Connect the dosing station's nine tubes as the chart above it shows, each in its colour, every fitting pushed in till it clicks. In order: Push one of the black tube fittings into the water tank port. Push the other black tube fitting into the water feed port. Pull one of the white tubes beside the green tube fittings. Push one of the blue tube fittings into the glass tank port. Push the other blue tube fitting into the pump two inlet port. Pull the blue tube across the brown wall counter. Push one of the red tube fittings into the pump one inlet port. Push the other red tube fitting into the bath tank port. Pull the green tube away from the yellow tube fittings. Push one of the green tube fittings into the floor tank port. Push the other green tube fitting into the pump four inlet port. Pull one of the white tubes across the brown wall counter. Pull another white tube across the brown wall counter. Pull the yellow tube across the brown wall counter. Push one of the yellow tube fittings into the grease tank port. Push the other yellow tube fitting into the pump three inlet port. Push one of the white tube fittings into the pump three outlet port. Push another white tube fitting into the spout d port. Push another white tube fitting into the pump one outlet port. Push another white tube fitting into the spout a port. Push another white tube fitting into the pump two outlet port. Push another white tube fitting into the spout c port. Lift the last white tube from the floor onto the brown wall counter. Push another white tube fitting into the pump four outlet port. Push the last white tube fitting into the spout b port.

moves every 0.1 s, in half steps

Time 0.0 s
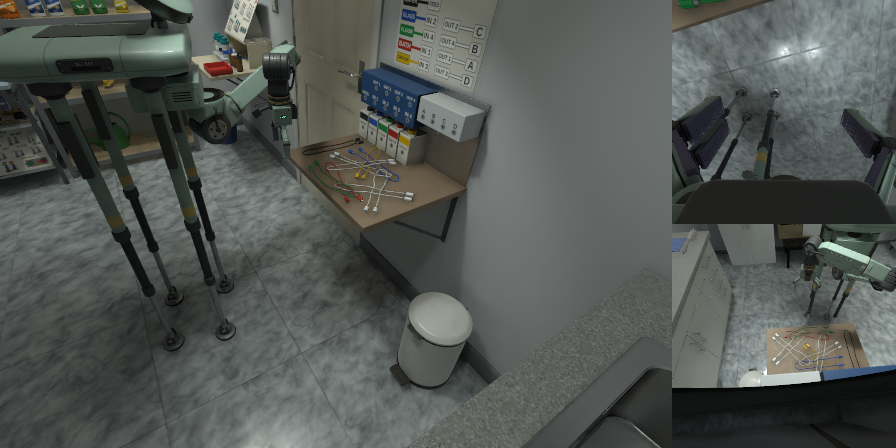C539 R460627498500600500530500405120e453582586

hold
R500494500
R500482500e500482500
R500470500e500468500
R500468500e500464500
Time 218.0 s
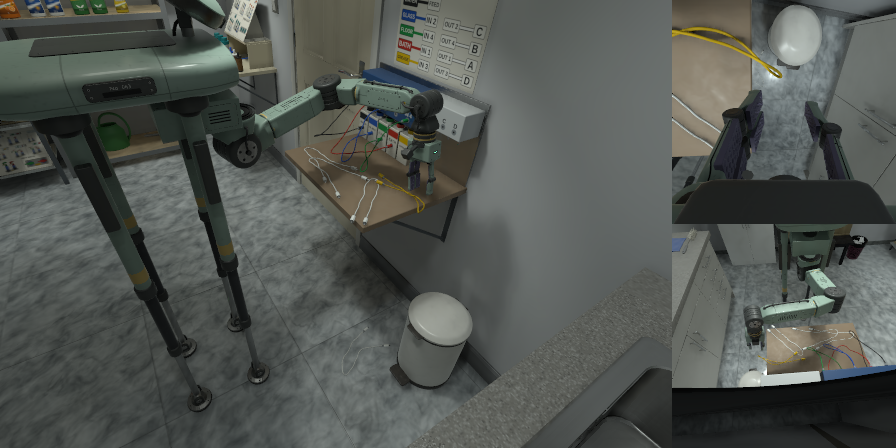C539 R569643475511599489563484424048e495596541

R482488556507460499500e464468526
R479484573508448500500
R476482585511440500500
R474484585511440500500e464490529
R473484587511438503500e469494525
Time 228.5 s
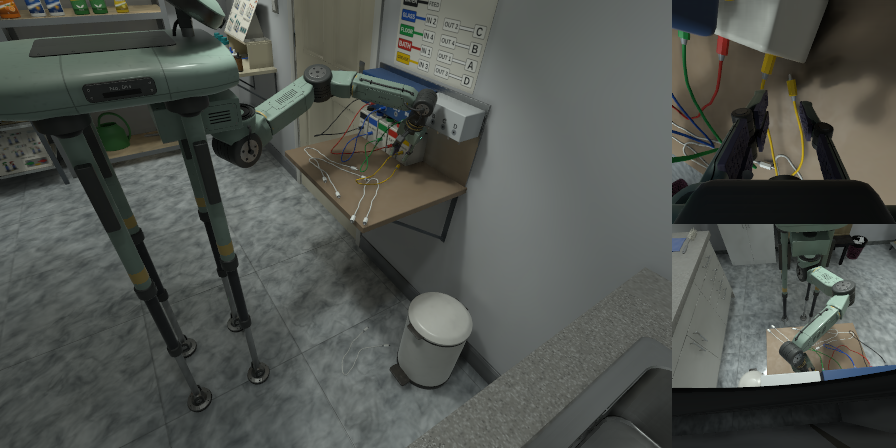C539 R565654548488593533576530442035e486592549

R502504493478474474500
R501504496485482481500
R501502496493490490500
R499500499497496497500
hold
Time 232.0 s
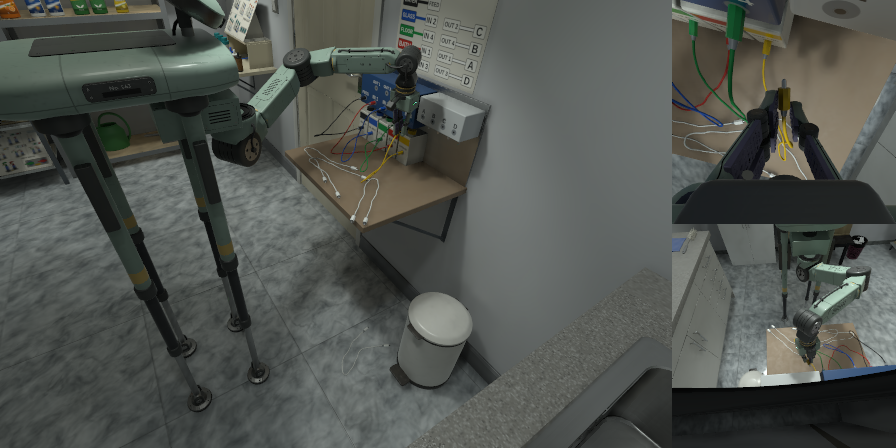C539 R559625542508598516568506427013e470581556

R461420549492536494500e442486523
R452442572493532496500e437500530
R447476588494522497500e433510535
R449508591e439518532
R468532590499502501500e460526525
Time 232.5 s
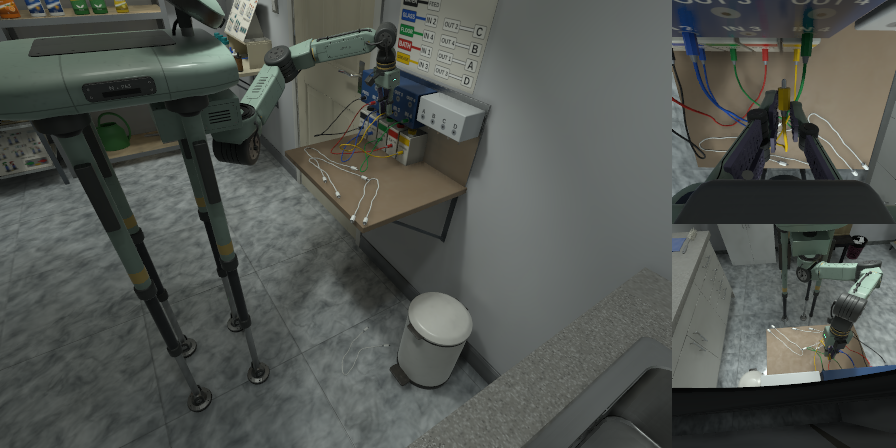C539 R547617562514599509553500415013e454581564

R493544582e488530517
R515542558
R524532538
R518514516
hold
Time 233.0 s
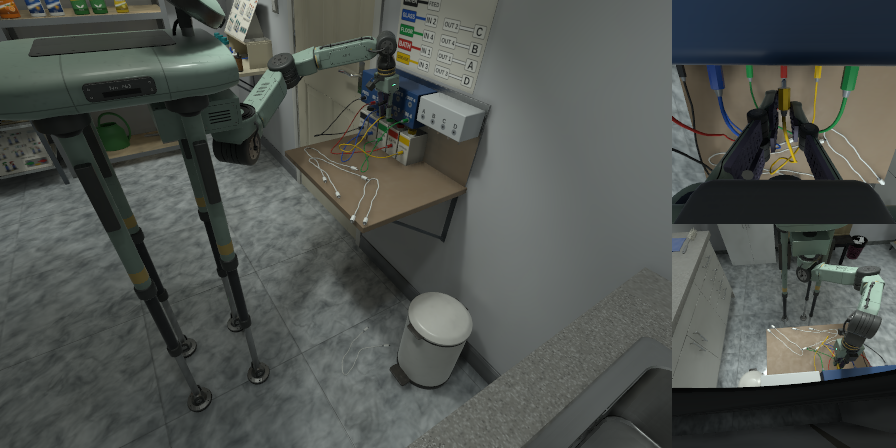C539 R550624574513599509553501415013e455587566

R500500500
hold
hold
hold
R506500506500498500500
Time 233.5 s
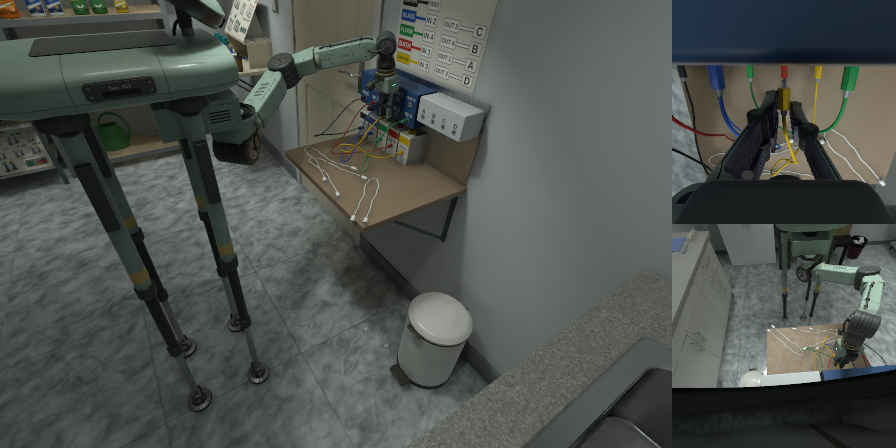C539 R550624574513599509553501415013e455587566

R511502509
R513502510
R514500509
R514498509
R514500509
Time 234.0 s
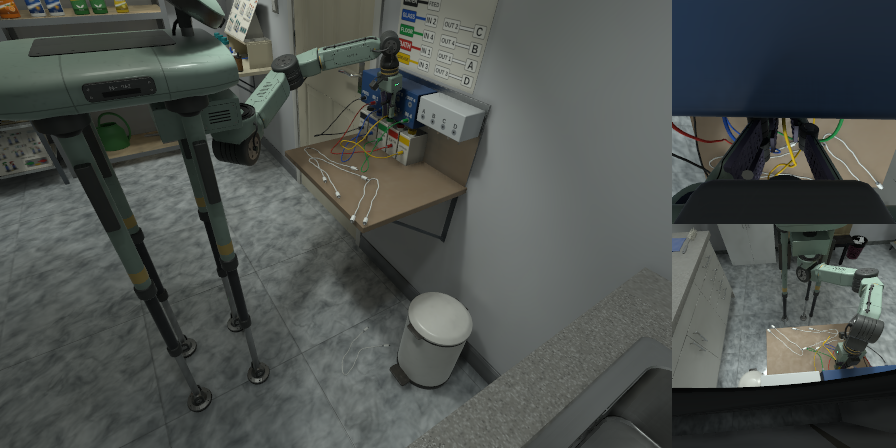C539 R554624576513599509553501415013e459588565

R515500510
R517500512
R515500510
hold
hold
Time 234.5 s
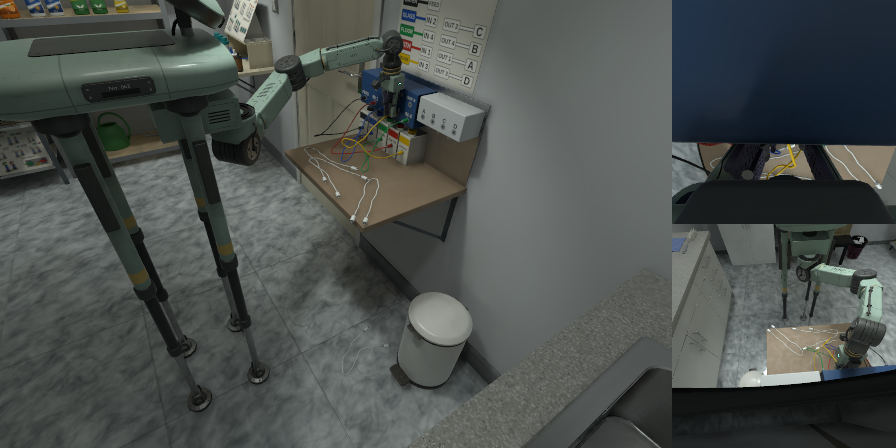C539 R555624577512599508553501415013e462588564

hold
R503500503
R497500500
hold
R497500500
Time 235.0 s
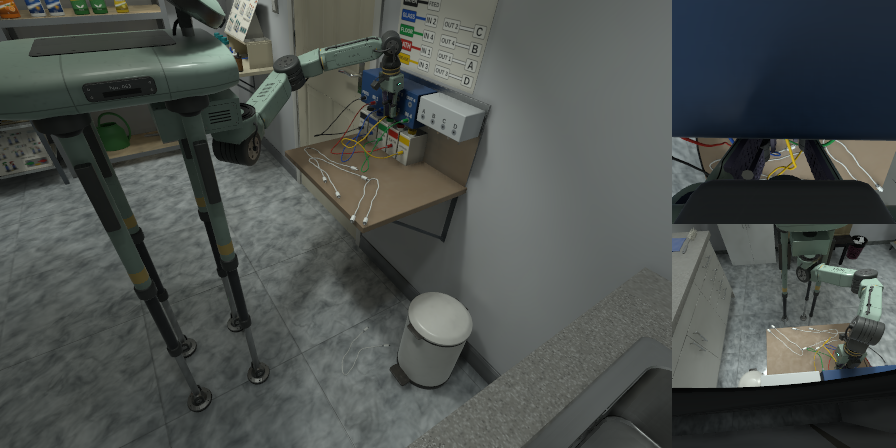C539 R555624577513599509553501415013e460588565

hold
hold
R500500500500498500514
R500500500500498500511
R500500500500500500500
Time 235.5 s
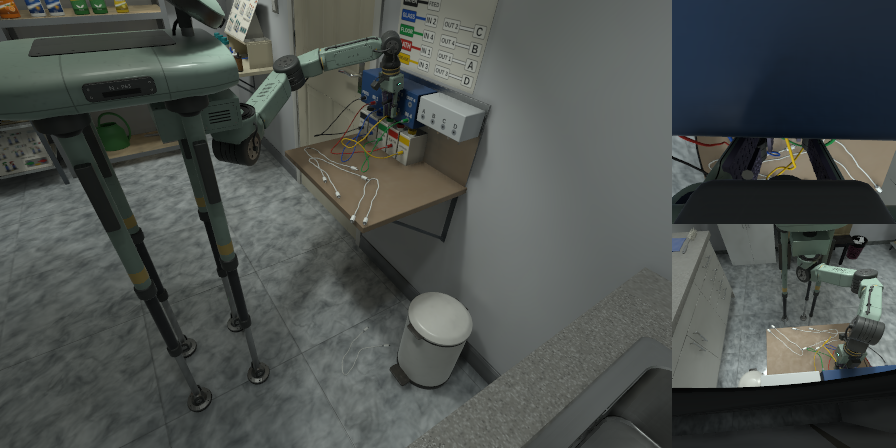C539 R555624577513599509554501416022e460588565

hold
hold
hold
hold
R493482496e493484496
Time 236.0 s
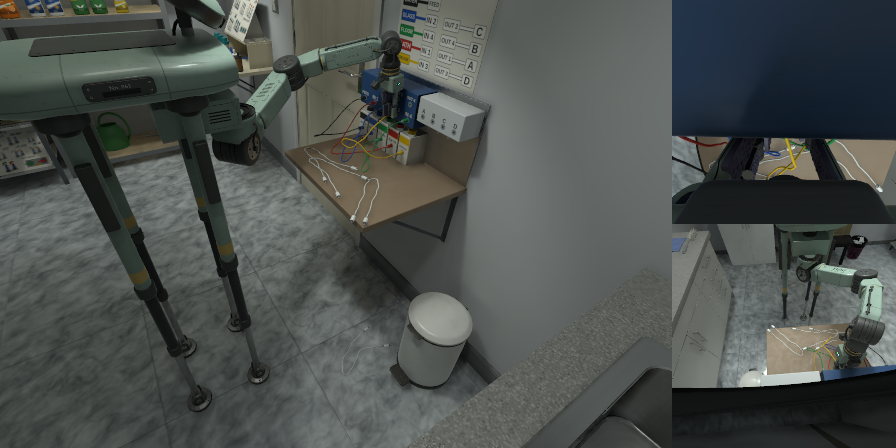C539 R555624577513599509554501416024e460588565

R485464487500502500506
R475458469500510500500
R470470446500520503500
R468488422501538504500e472488505
R464500401503554506500e472496508
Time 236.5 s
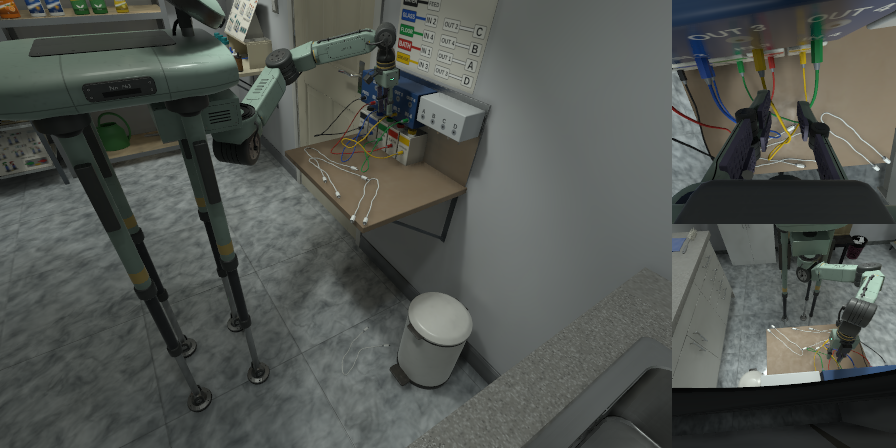C539 R548617563514599508535502407030e454584565

R462512395501562507500e476506510
R463524396501562507500e484514510
R463540405501562507500e487524513
R460556410503564506500e490532515
R451566424503564506500e483540520
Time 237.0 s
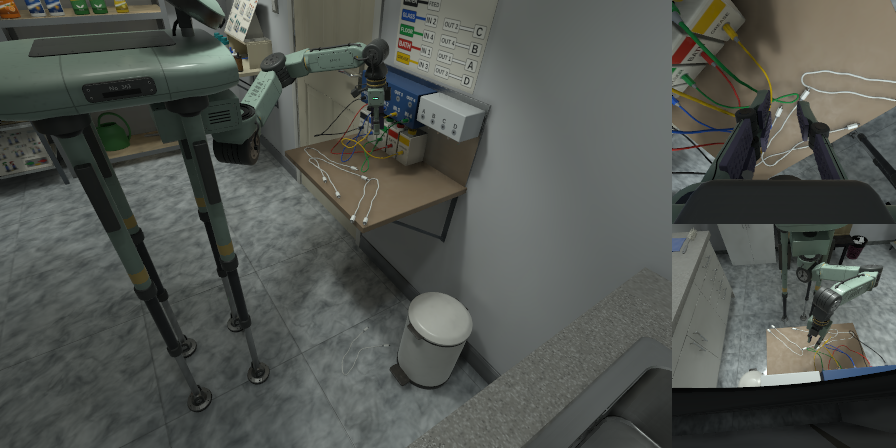C539 R537627538512599504480507402030e449588568

R441572434504564504500e474548522
R436574443504564504500e466548522
R433576448504560504500
R442584461503546503500
R459588473501528501500
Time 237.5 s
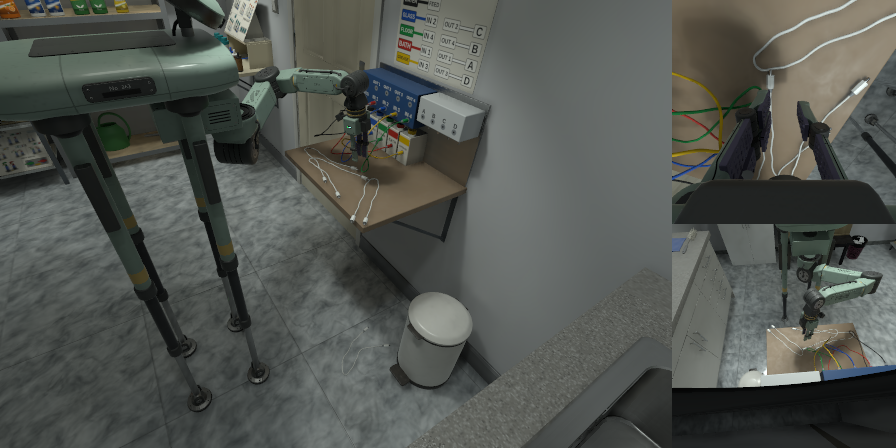C539 R521647526512599503436510424030e441600573

R479576487499512501500e486536508
R493554496499504501500e491522506
R499528501
hold
hold
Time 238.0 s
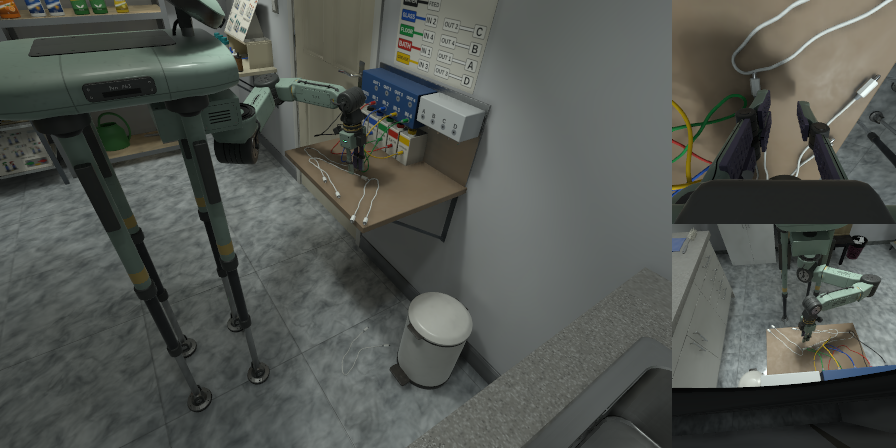C539 R520657525511599502434509426030e439606575

hold
R517504500500500500494
R537510500
R558516499
R568518501
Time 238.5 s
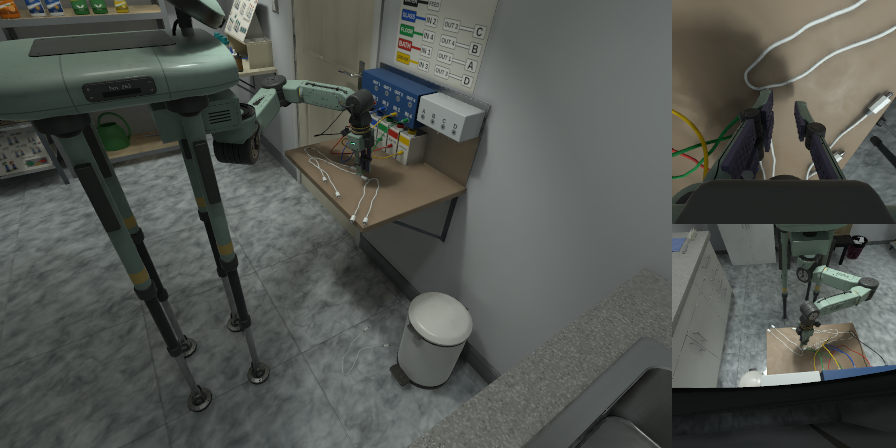C539 R529659525511599502434509426024e446607574

R558524502
R541530505
R518534510e506512500
R501532516
R486522520
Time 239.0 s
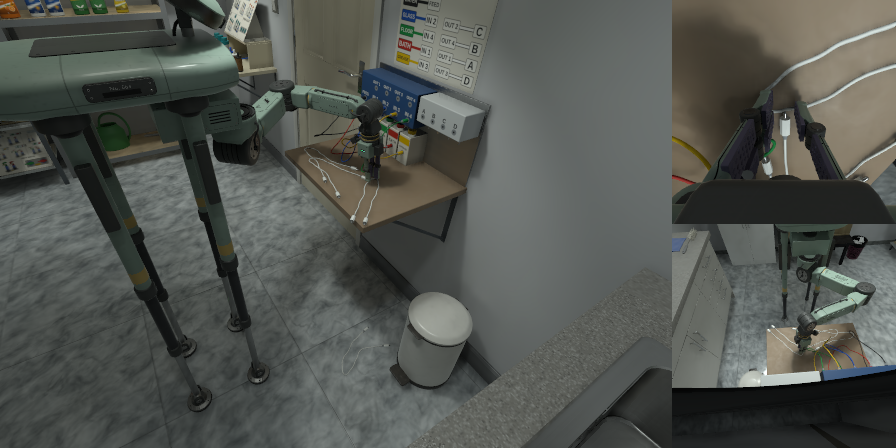C539 R535667527511599502434509426024e452610572

R479510521
R476502521
R474500522
R476500521
R479500518
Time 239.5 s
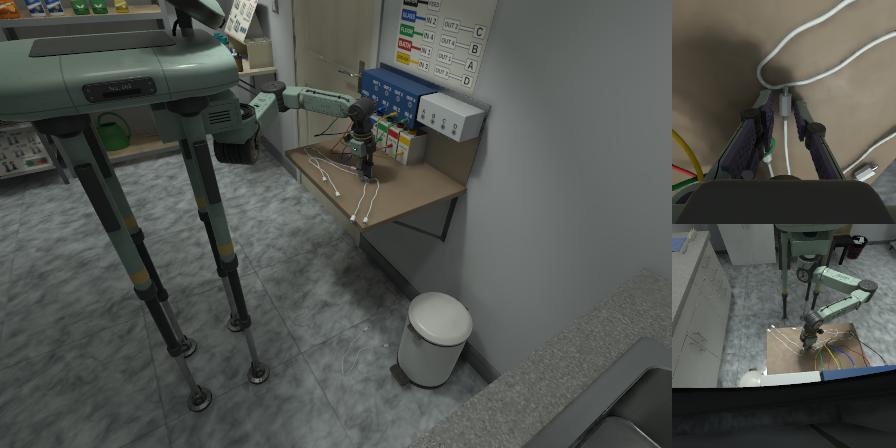C539 R529667533511599502434509426024e444612574

R486502511
hold
R500500500
hold
hold
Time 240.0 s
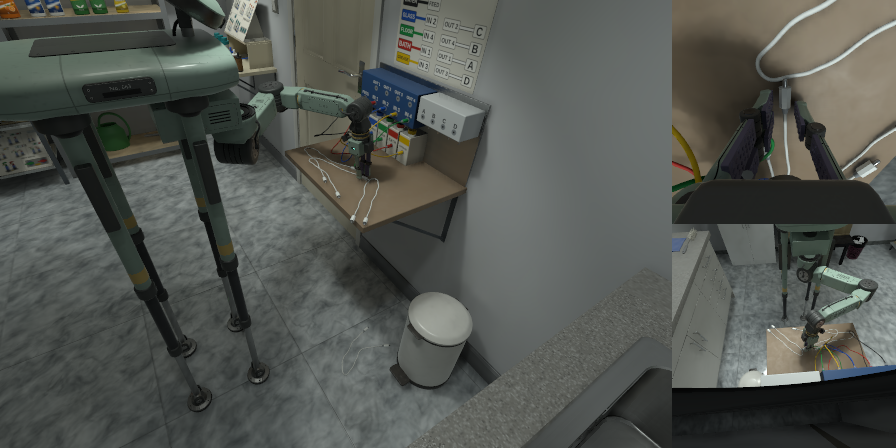C539 R528667534511599502434509426024e442613575

hold
R500508500500498500500
R499516501e496500501
hold
R500504500
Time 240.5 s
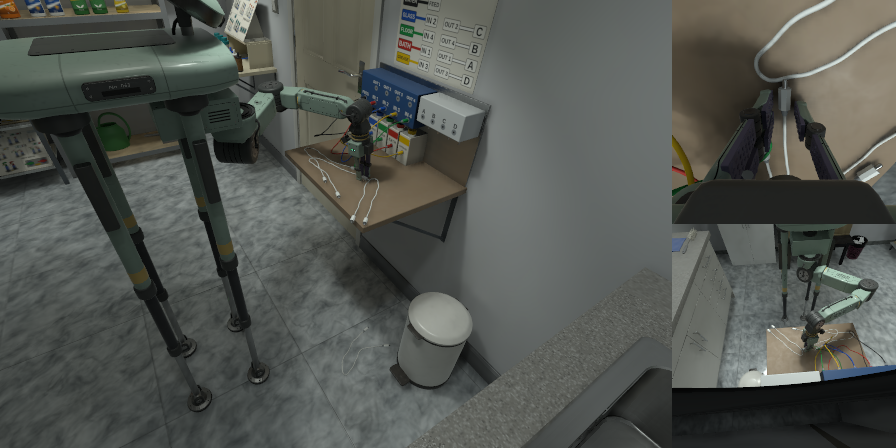C539 R528669534511599502434509425024e441612575

hold
hold
R500504500500500500476
hold
hold
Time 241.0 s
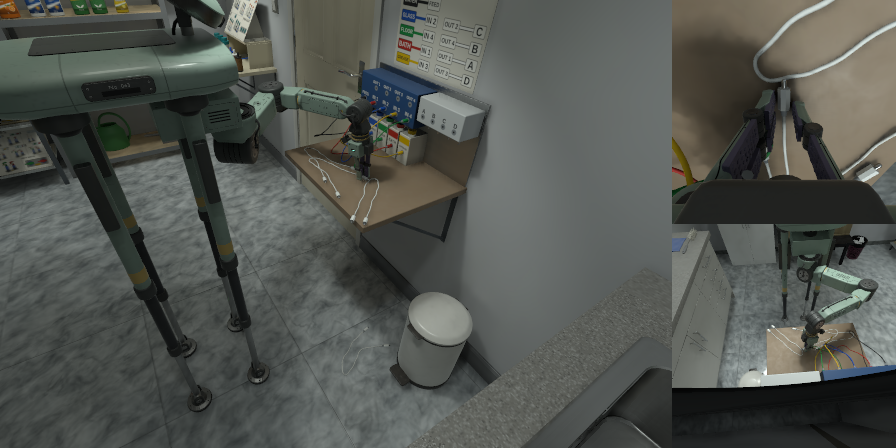C539 R528669533511599502434509425016e442612575

hold
hold
hold
hold
hold
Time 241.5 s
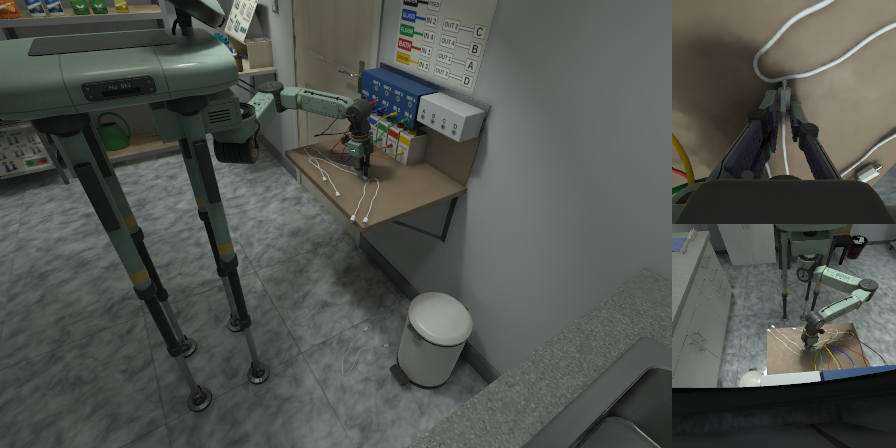C539 R528669534511599502434509425012e442613575

R496490487
R493474473
R489446460500498500500
R488424459500492500500
R488408470499476501500e511442489
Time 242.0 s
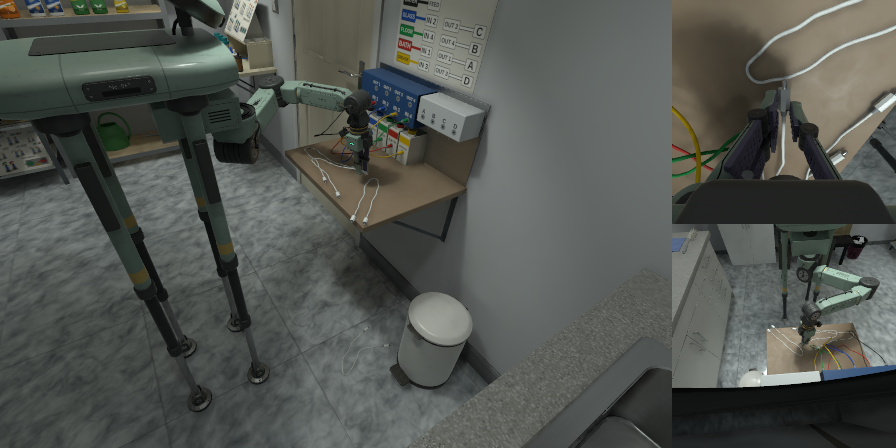C539 R525657526511599503438510422012e443608574

R490400487497460503500e506430486
R493396501496452504500
R496394510497450503500
R503398520497450503500e499438482
R509404533497450503500e499438479
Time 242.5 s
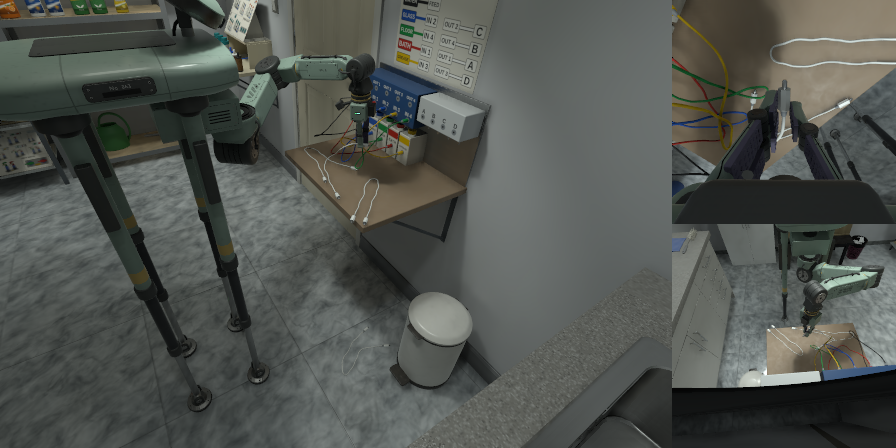C539 R524630528507600504476506403012e444591570

R519412548496450501500e500448480
R528424563497450500500e504456482
R536436574497450500500e513464482
R540446581497450500500e519468482
R541454583497450500500
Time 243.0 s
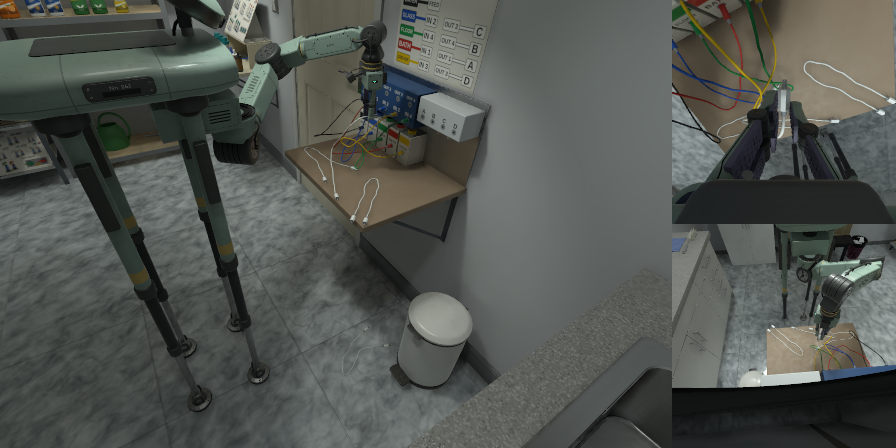C539 R533612546505600503521502402012e446580565

R543456587499450499500
R546462587499454499500
R548470587501458499500e547486477
R553494583501472499500e553498479
R553518571e551512486
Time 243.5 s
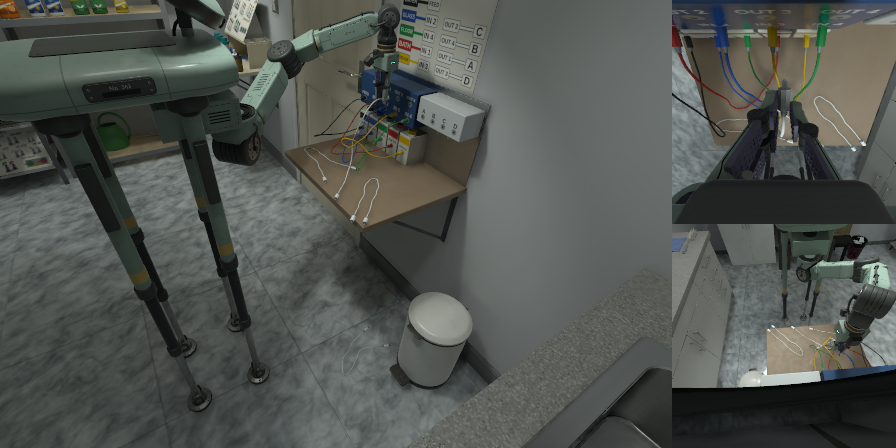C539 R545605567504600502553500415012e457576560

R545530557
R532526539
R517516517
hold
hold
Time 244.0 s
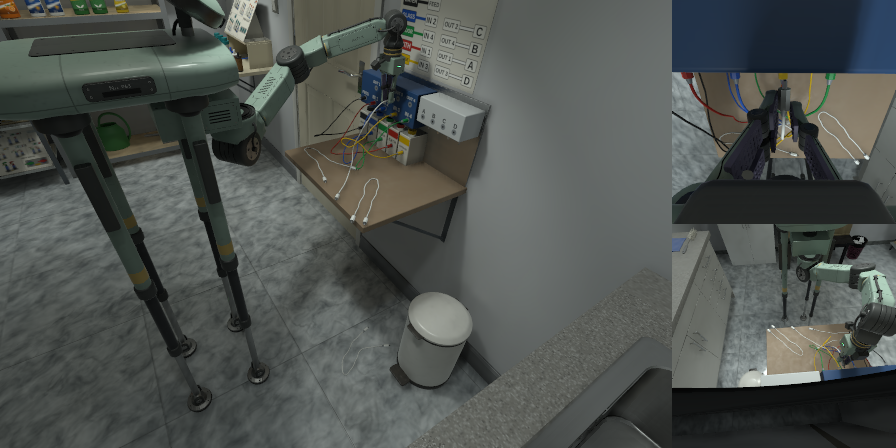C539 R551610574504600503553500415012e464580559

hold
R506500506
R508500511500502500500
R511502511
R513502510
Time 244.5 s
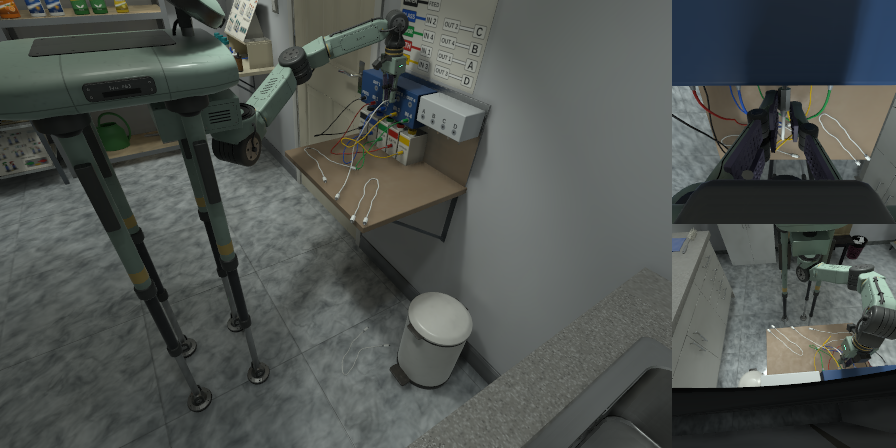C539 R553610576504600503552500414012e466580558

R514500509
R514500509
R517500509
R518500510
hold
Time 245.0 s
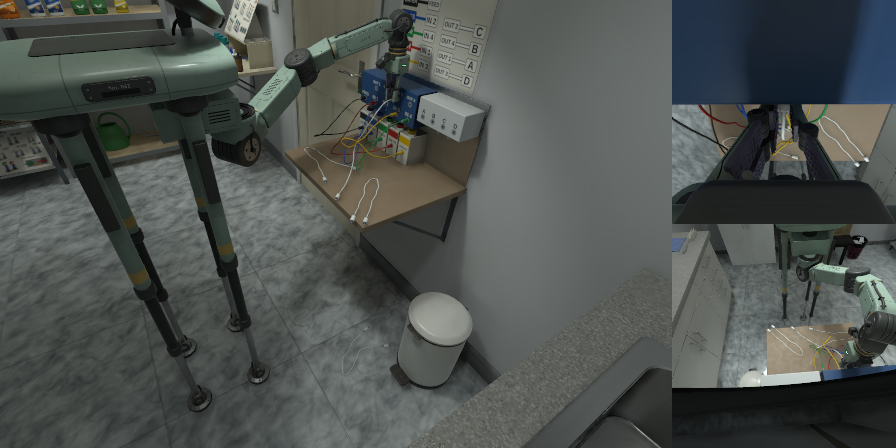C539 R555610577503600502552500414012e471581555

R508500506
hold
hold
R503500503
R499500499
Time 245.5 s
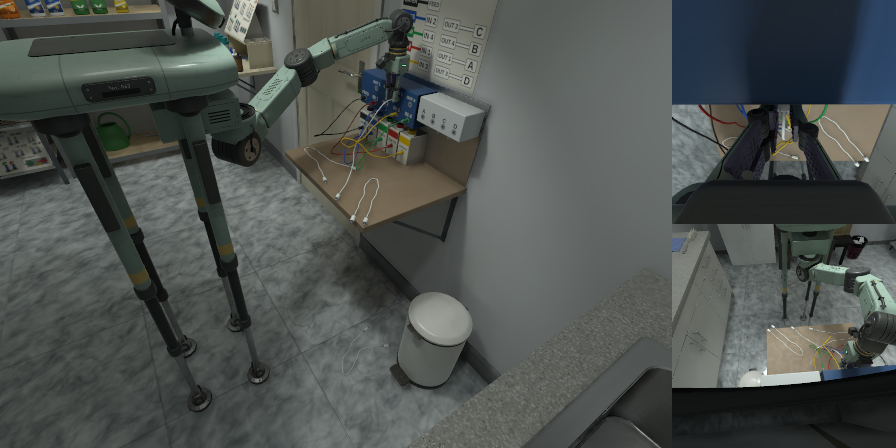C539 R555610577504600503552501414012e472581555

R497500497
hold
hold
R500500500500502500514
R500500500500502500511
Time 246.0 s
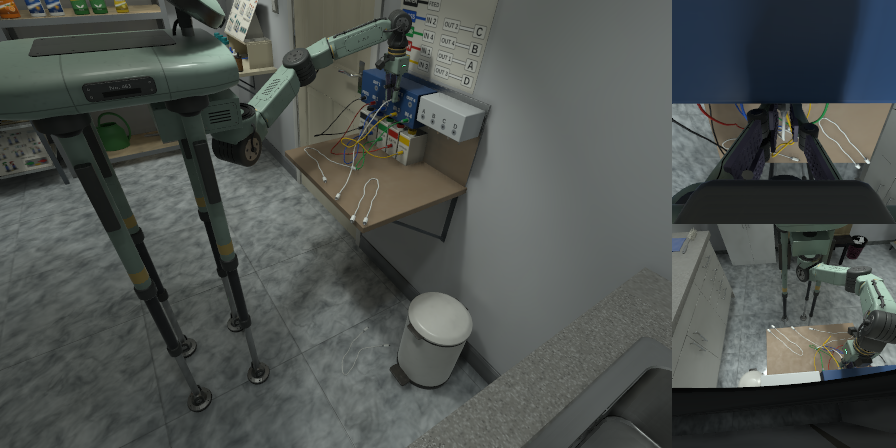C539 R555610577505600504551501414014e470581556

hold
hold
hold
hold
hold
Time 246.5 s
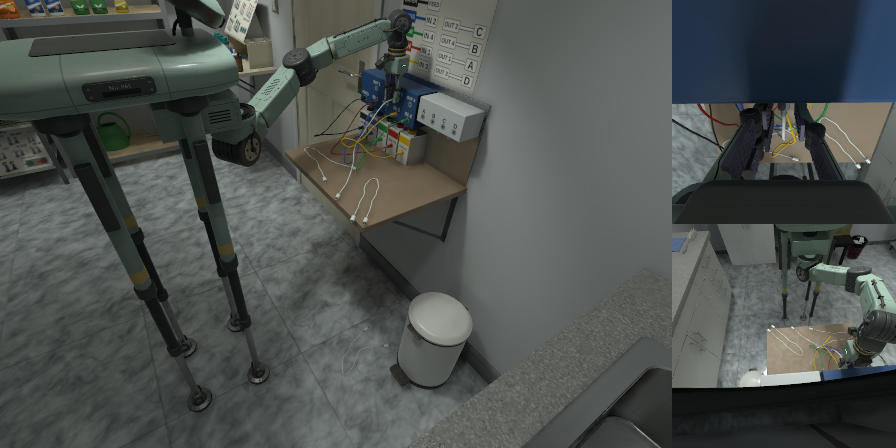C539 R555610577505600503551501414023e470581556

R494482497
R489464489500500500524
R483458472500508500500e487474493
R484468455500520500500e479476498
R482484436499538501500
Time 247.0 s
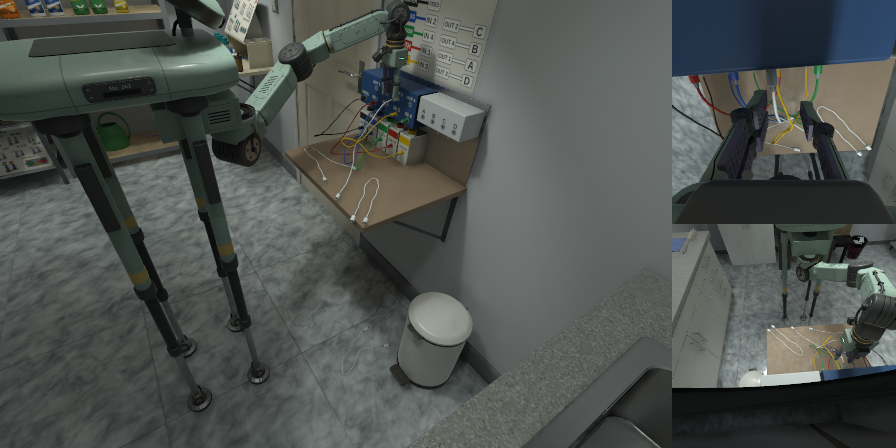C539 R552602570505600503543501410041e467577555

R484496421499552501500
R484506415500560500500
R484510412500562500500e481506513
R484516412499564501500e487508510
R485524416499562501500e494514511
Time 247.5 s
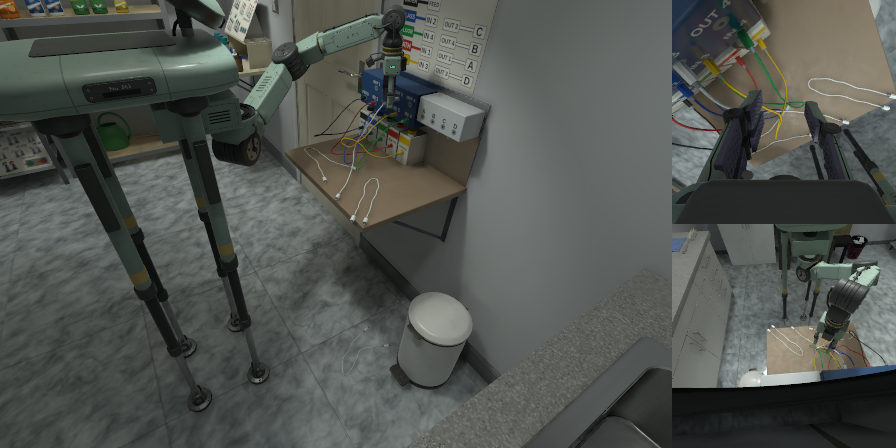C539 R547605548506600501490502401047e461578559

R487534418499564501500e500524514
R485540422499562501500e503530514
R487546423497564500500e505534514
R484550426497562500500e508540514
R477552433499562501500e505540514
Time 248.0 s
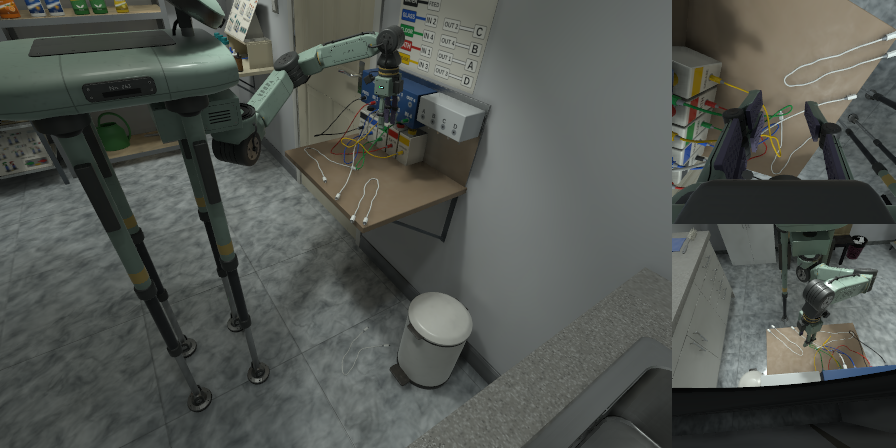C539 R543616528505600497438501421047e462585562

R468556439499562501500e501540516
R460556444499562501500e493540518
R451556453497562500500e474518517
R444554463499562501500e467516518
R437552467499562501500e470532521
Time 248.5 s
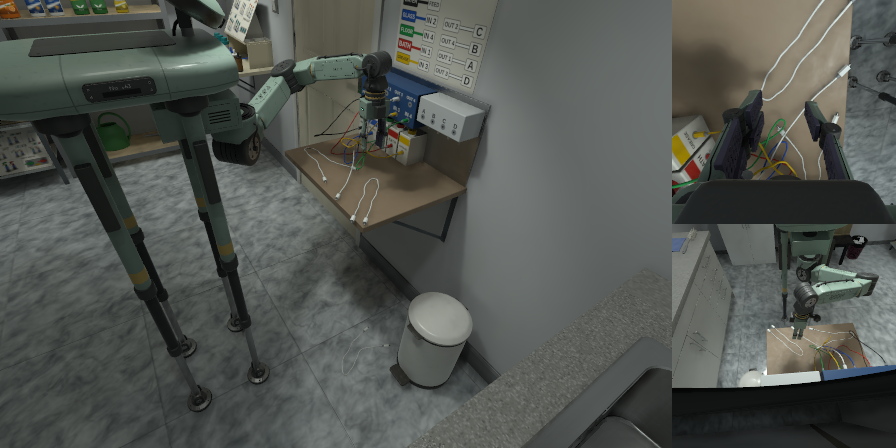C539 R531630515503600495406501467047e458592567

R434552469499562501500e466526519
R432552474499562501500e460516516
R432550474499562501500e464522515
R432552471497560503500e474540517
R438558471499548501500e480544514
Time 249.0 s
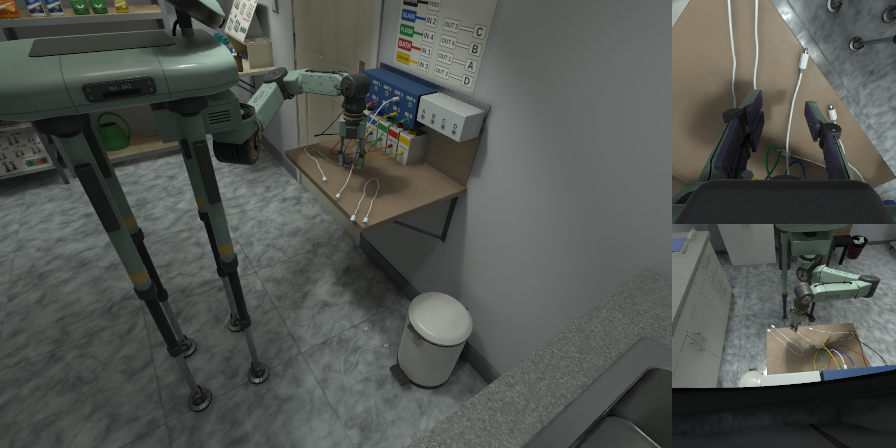C539 R513644508499600494402500521047e450600572

R447560471499532501500e487542510
R462556475499516501500e491530506
R479542484e499520501
R492524491
R497508497500500500500
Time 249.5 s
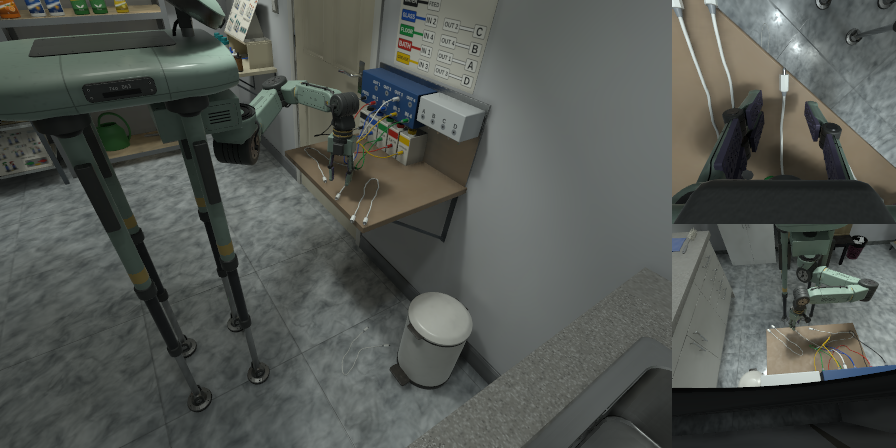C539 R506655503498600494405500531047e447608573

hold
hold
R501512499499500501476
R501526499
R500534497499502501500
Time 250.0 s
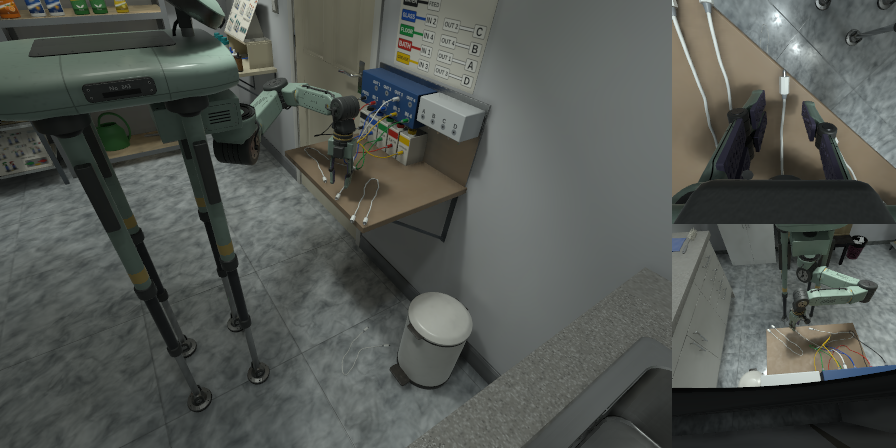C539 R506658503497600493405500532037e448609573

R499534496
R499538496
R500540497
R499538499e494512503
R499530499
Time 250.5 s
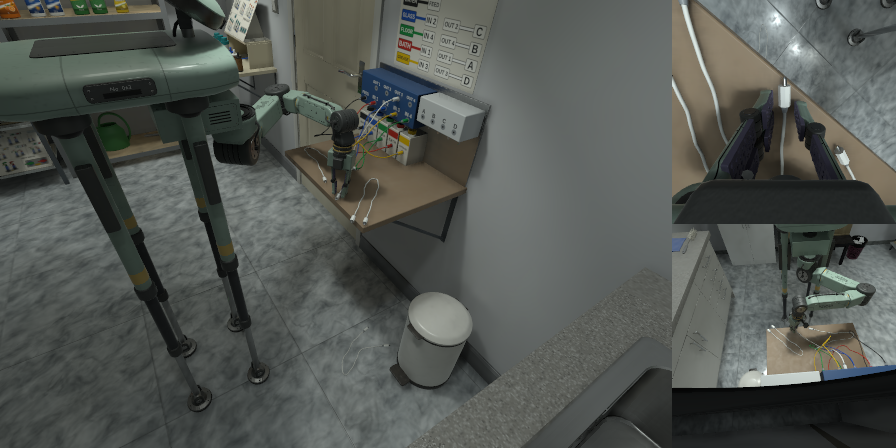C539 R506668503497600493405499532023e448614574

R499516499
hold
hold
R500502500500500500476
hold
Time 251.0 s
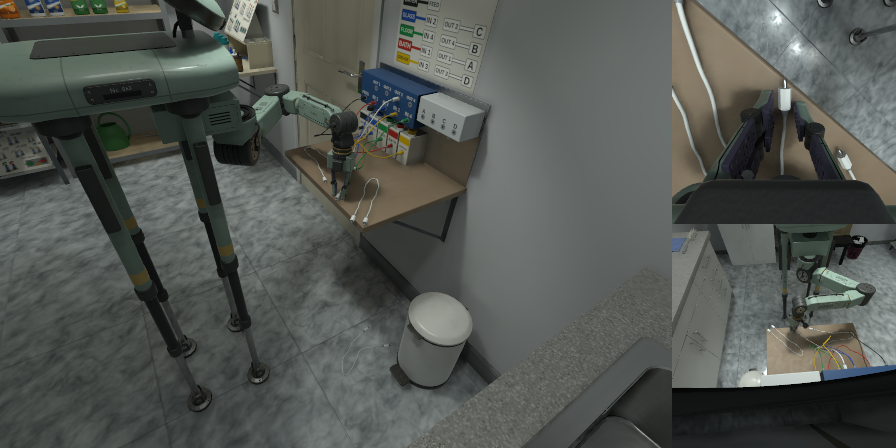C539 R506669502498600493405500532020e448615574

hold
R499502501499500501500
hold
hold
hold
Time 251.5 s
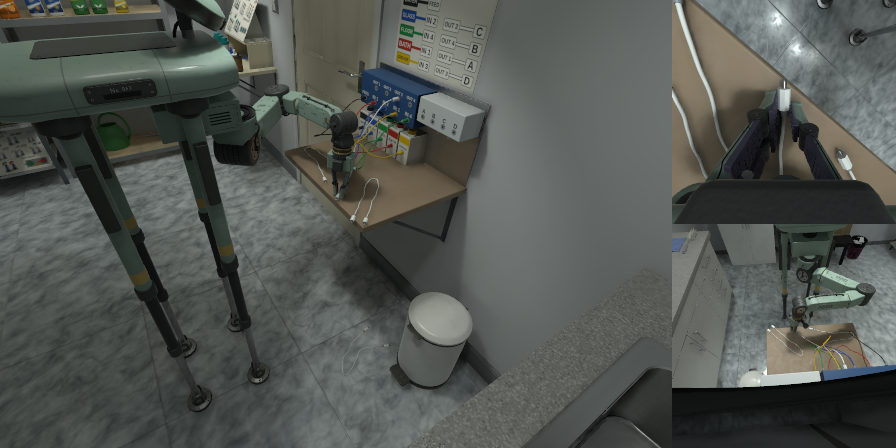C539 R506669502497600493405500532012e447615574

hold
R501480501
R503458503500498500500
R510438502500488500500
R520432497500474500500e514456492
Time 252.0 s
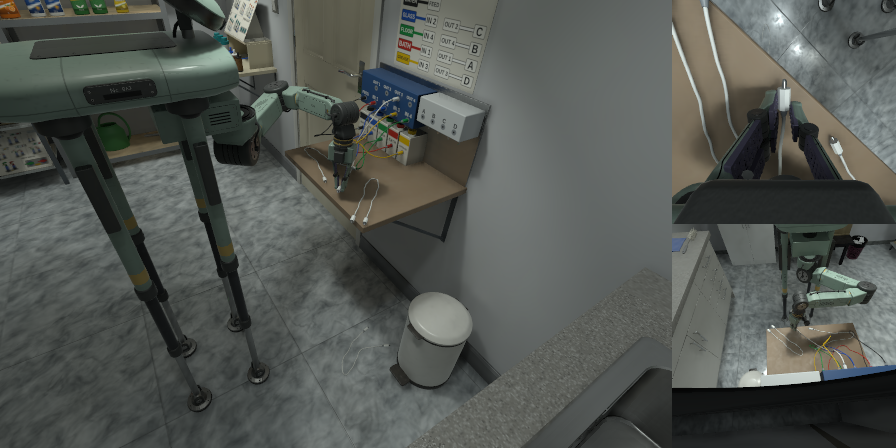C539 R507660503498600493404500527012e448612574

R533438493500462500500e523446486
R543450489500452500500
R548460486500448500500
R551464486500448500500
R551466486500448500500
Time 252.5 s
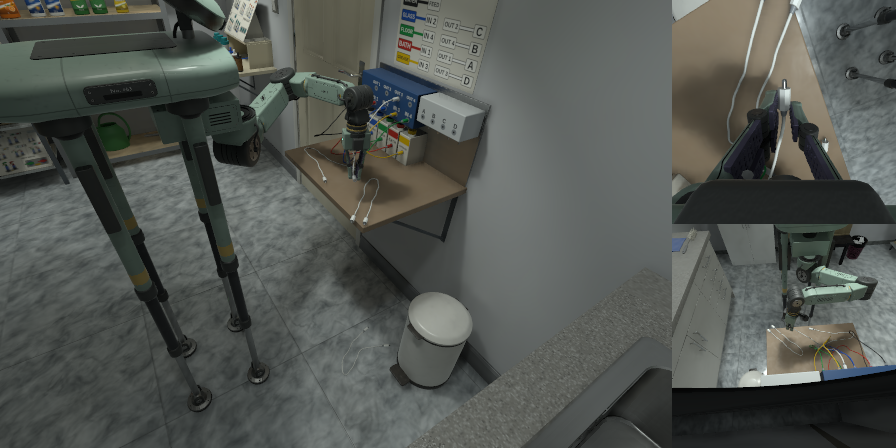C539 R519648500501600493401499483012e456600569

R552466488501448499500e533456476
R552466488501448499500e530452473
R552466491501448499500e530458473
R554466495500448500500e527462473
R554466498499448499500e531480478
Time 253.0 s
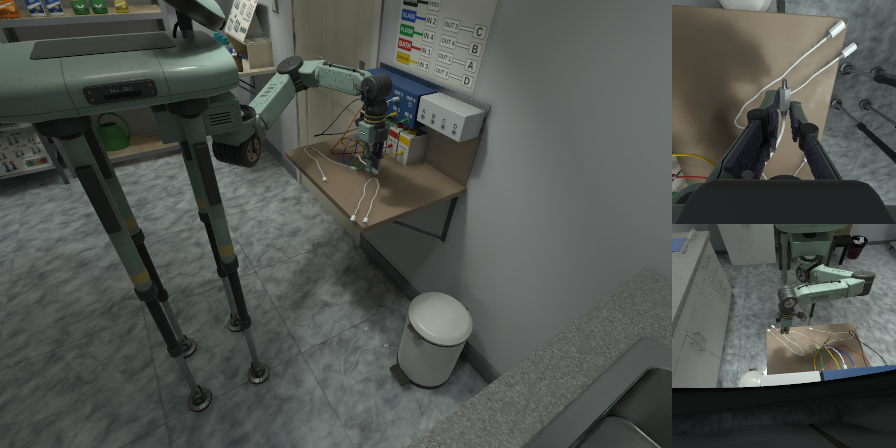C539 R532640497503600494418500443012e464588562

R554466501500448497500e537498481
R554468503501448499500
R554468506501448499500
R554466509501448499500e536496476
R554466512501448499500e536498476
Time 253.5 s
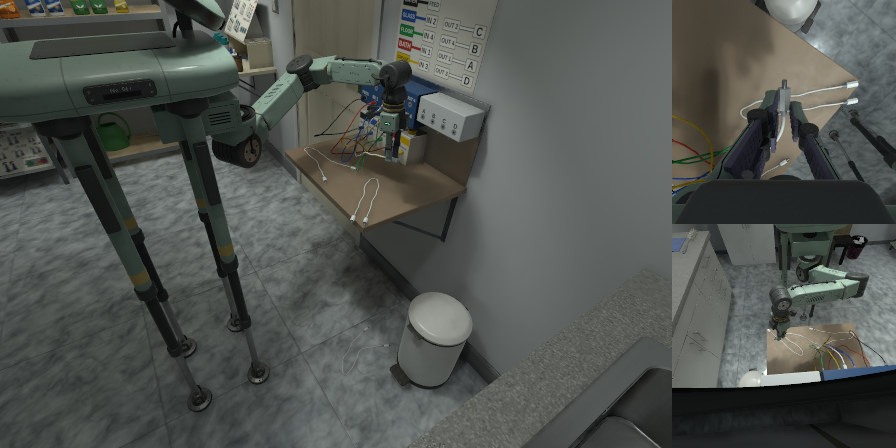C539 R547630499506600497457500410012e473586556

R554468512500446500500
R554466512500446500500
R552466511501448499500
R554466512501448499500
R554466512501448499500
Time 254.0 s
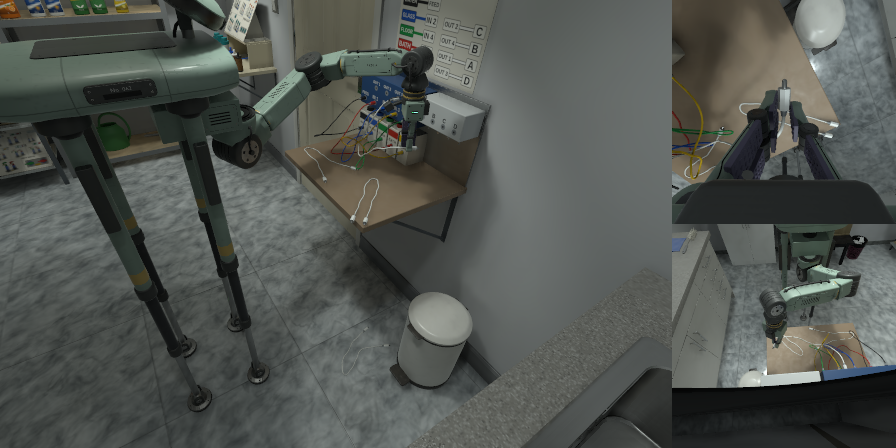C539 R561621502506600501504500400012e481582548

R554466512501446499500e539496462
R554466512501446499500
R554470512500448500500
R556470515501450499500
R569486522501464499500
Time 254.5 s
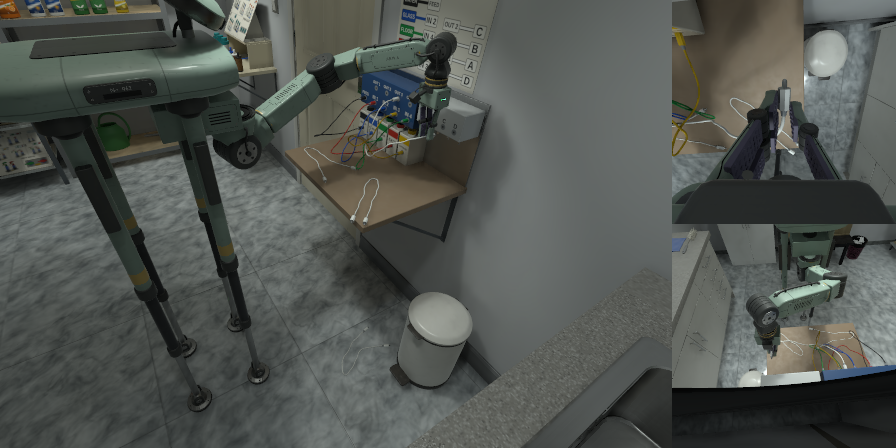C539 R576613505505600504549501413012e492580536

R579500529501480499500
R569514528501492499500
R549518522
R525512514
R508504506
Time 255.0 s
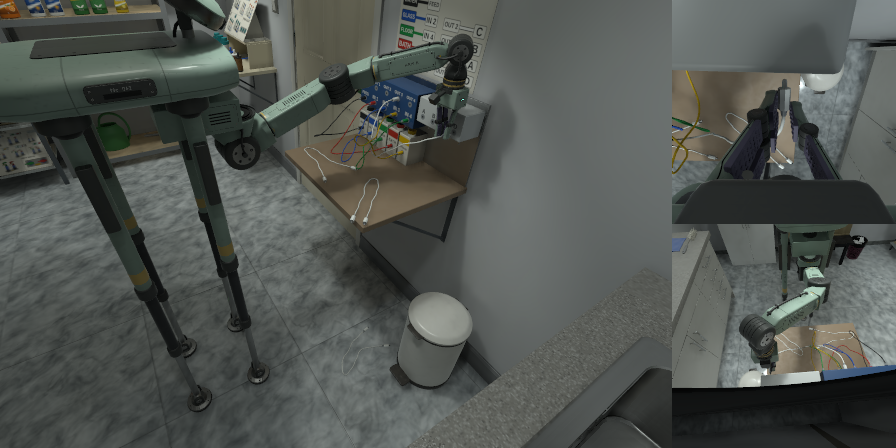C539 R589615511505600504554501416012e502584523

hold
R500500500500500500500
hold
hold
R507500504
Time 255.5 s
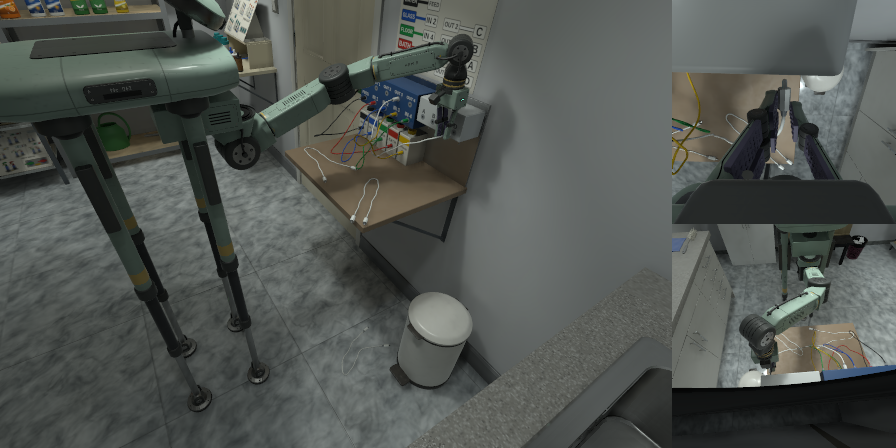C539 R589615511505600504554501416012e502584523

R511498509
R513500510
R514500509
R514500509
R514498509
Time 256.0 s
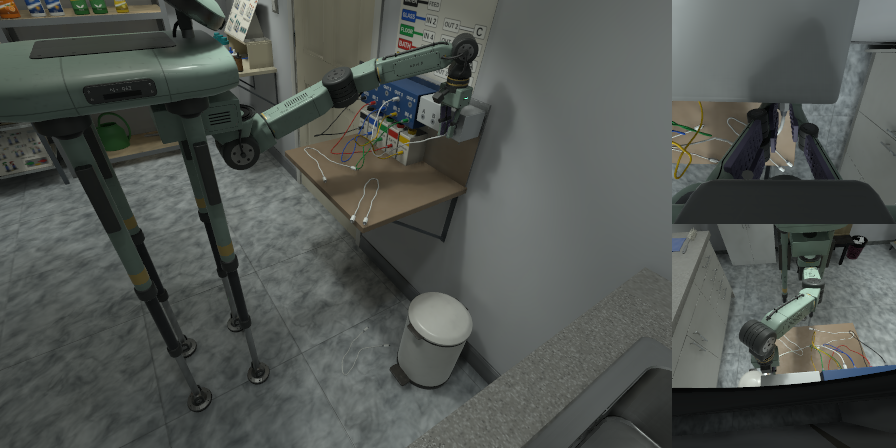C539 R592615513505600504554501416012e504585518

R517500509
R518500510
R515500510
hold
R508500506501502496500
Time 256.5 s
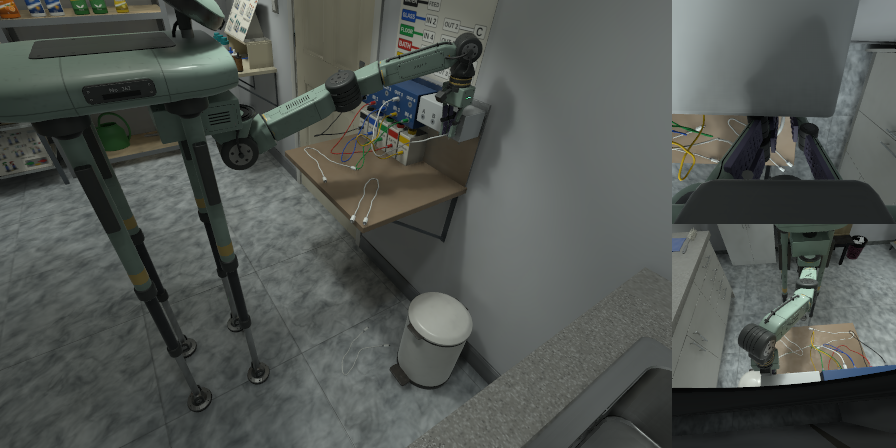C539 R594615514504600504554501416012e507586512

hold
hold
R504500501
R499500499
hold
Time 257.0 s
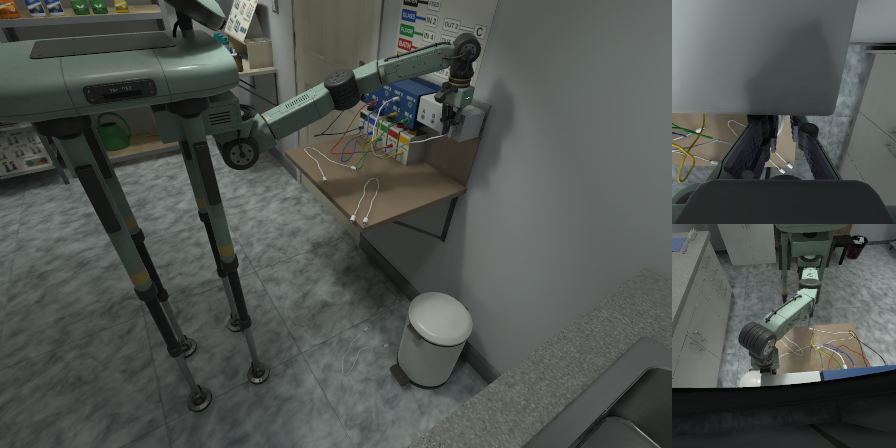C539 R594615514505600504553501415012e506585515

R499500499
hold
hold
R500500500500500500514
R500500500500500500511
